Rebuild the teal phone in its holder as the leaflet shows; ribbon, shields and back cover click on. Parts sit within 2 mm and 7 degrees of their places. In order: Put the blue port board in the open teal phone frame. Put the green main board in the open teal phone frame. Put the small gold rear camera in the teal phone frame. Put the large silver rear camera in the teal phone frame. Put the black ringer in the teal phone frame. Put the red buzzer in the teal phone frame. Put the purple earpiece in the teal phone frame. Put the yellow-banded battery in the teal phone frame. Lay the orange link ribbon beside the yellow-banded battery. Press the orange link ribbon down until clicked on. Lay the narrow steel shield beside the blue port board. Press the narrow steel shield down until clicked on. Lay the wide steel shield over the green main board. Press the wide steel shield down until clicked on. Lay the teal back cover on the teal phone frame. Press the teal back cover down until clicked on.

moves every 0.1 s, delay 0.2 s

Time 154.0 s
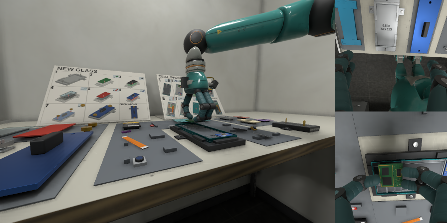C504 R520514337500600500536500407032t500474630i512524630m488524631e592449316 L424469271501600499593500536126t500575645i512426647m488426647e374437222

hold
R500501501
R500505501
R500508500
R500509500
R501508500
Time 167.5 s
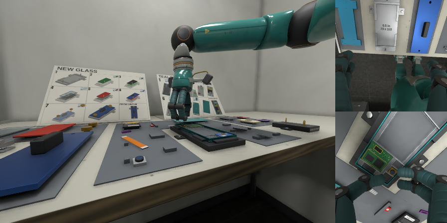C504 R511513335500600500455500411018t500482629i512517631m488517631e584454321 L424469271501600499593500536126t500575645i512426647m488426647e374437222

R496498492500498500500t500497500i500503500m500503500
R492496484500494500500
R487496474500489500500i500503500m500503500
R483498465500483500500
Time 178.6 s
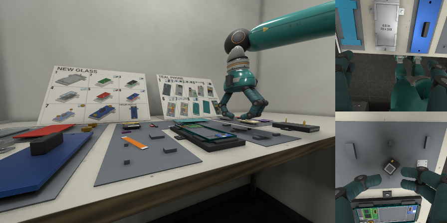C504 R554512336502600495532495405029t500476630i512523631m488523631e615453298 L424469271501600499593500536126t500575645i512426647m488426647e374437222

R501500500503535500500
R501500500502527499500
R501500500501515500500
R500500500500505500500
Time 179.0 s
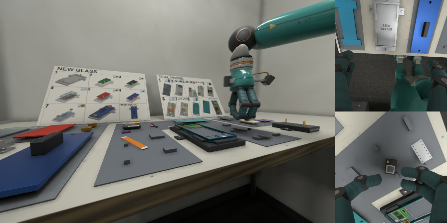C504 R555512336500600500476500403029t500476630i512523631m488523631e617452295 L424469271501600499593500536126t500575645i512426647m488426647e374437222

hold
hold
R502504501497500504500
R503509502494500508500
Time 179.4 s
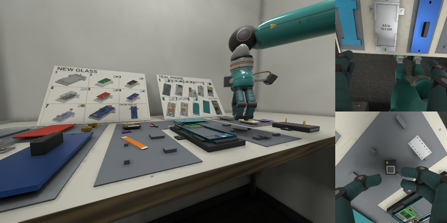C504 R555512336500600500467500406029t500476630i512523631m488523631e617452295 L424469271501600499593500536126t500575645i512426647m488426647e374437222

R504511502492500509500
R503511501492500509500
R502507501
R501502500498500502500
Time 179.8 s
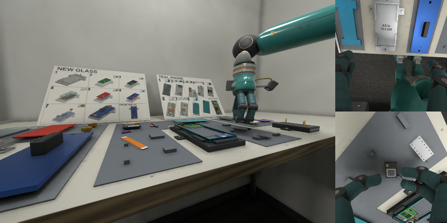C504 R556516336490599491468488406029t500476630i512523631m488523631e618452293 L424469271501600499593500536126t500575645i512426647m488426647e374437222

hold
R500500500500500500500
R500501500
R498504500
R497508499499499501500
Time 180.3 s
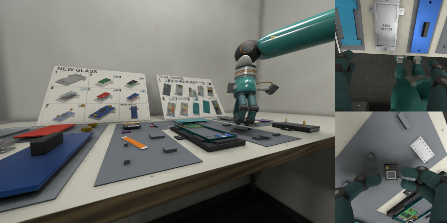C504 R556517336486598488468484407029t500476630i512523631m488523631e618452293 L424469271501600499593500536126t500575645i512426647m488426647e374437222

R497509499
R499507499
R499504499
hold
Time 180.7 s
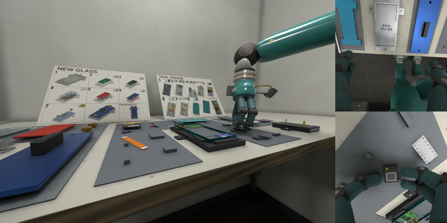C504 R555520336486598487469483406029t500476630i512523631m488523631e618453294 L424469271501600499593500536126t500575645i512426647m488426647e374437222

hold
Rt500506500i500496500m500496500
Ri500495500m500495500
Rt500506500i500495500m500495500
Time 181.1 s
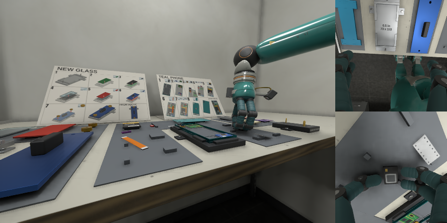C504 R555521336486598487469483406029t500476630i512523631m488523631e618453294 L424469271501600499593500536126t500575645i512426647m488426647e374437222

Ri500495500m500495500
Rt500502500i500496500m500496500
Rt500498499i500499499m500499499
Rt500501498i500498499m500498499
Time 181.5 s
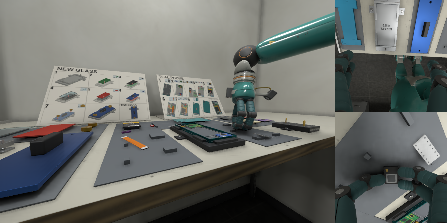C504 R555521336486598487469483406018t500482630i512518631m488518631e618453294 L424469271501600499593500536126t500575645i512426647m488426647e374437222

hold
R500500500t500503499i500497499m500497499
R501495501t500503499i500496499m500496499
R501490501t500504498
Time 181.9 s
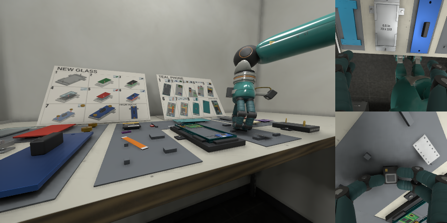C504 R555521336486598487469483406018t500482629i512517630m488516630e618453294 L424469271501600499593500536126t500575645i512426647m488426647e374437222

R501485501t500505497i500495498m500495498
R500484500t500506497
R500490500t500507497i500494498m500494498
R500497500
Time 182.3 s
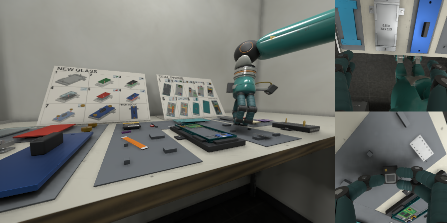C504 R555516336486598487469483406017t500481629i512516631m488516630e618453293 L424469271501600499593500536126t500575645i512426647m488426647e374437222

hold
hold
R495496496501498500500
R489493491501495499500
R481494484502491498500
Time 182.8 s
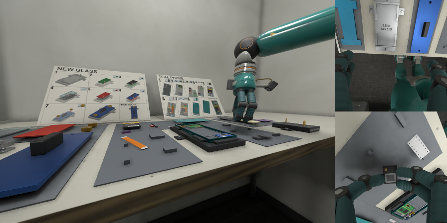C504 R555514336486598487469483406017t500481630i512516631m488516631e618452293 L424469271501600499593500536126t500575645i512426647m488426647e374437222

R475496479503486497500
R468498472504479497500i500495497m500495497
R462499467505474496500
R460500466506473496500e476504528
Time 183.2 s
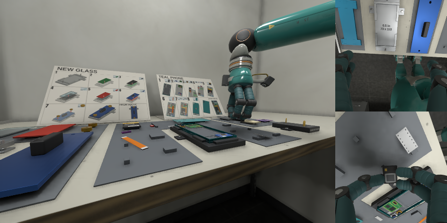C504 R548512330490599489481487403017t500481630i512516631m488516631e616453296 L424469271501600499593500536126t500575645i512426647m488426647e374437222

R462500467506474497500m500495498
R467501471505479498500
R473502476504484499500
R481504483503490500500
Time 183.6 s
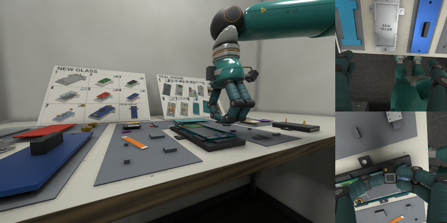C504 R532512316499600495519496402017t500481630i512516631m488516631e606455307 L424469271500600499593500536126t500575645i512426647m488426647e374437222

R487505489501494501500
R493503494
hold
R500500500500500500500
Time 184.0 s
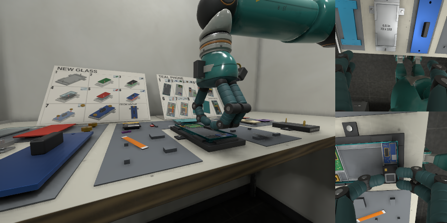C504 R523513308500600500536500407017t500481630i512516631m488516631e597457315 L424469271501600499593500536126t500575645i512426647m488426647e374437222

hold
R500501500
R500505500
R500509500
R500509500
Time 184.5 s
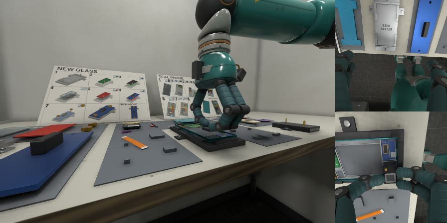C504 R522514308500600500536500407017t500481630i512516631m488516631e596457315 L424469271501600499593500536126t500575645i512426647m488426647e374437222

R500507501
R500504500
hold
R500500500
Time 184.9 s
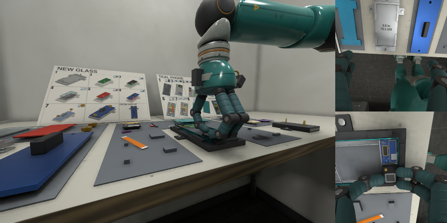C504 R522517308500600500536500407017t500481630i512516631m488516631e596458315 L424469271501600499593500536126t500575645i512426647m488426647e374437222

hold
Rt500506496i500496498m500496498
Rt500502499i500499500m500499500
Rt500499500i500501500m500501500
Rt500497500i500502500m500502500
Rt500496500i500504500m500504500
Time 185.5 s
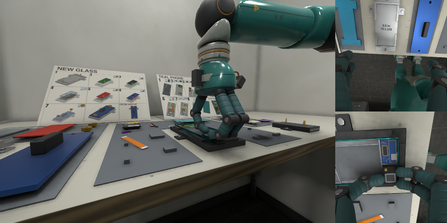C504 R522517308500600500536500407017t500481630i512516631m488516631e596459315 L424469271501600499593500536126t500575645i512426647m488426647e374437222

Ri500504500m500504500
Rt500499500
hold
hold
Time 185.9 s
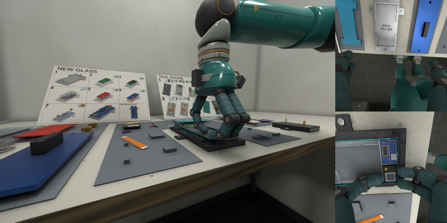C504 R522517308500600500536500407023t500478630i512519631m488519631e596459315 L424469271501600499593500536126t500575645i512426647m488426647e374437222

R500496500
R500492500
R500490500
R500490500
R500493500
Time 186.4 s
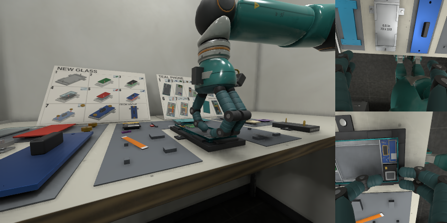C504 R522516308500600500536500407025t500478630i512520631m488520631e596458315 L424469271501600499593500536126t500575645i512426647m488426647e374437222

hold
hold
hold
R494499507t500493500i500508500m500508500
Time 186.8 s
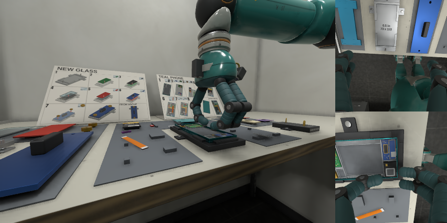C504 R522513308500600500536500407025t500478630i512520631m488520631e596457315 L424469271501600499593500536126t500575645i512426647m488426647e374437222

R487497516499499499500t500490500i500511500m500511500
R479497526498498499500
R472499534497497499500e469505516
R465500541496496498500e462504518
